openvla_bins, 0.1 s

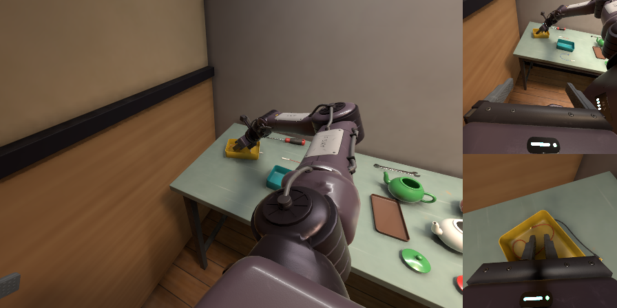R 27 -35 931, -49 34 80, 65 -47 60, 17. L -207 165 197, 31 0 95, 93 19 -30, 110. Camera 571, 0 -79 -61

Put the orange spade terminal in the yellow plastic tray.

128 126 126 128 128 128 39 128 128 128 128 128 128 255
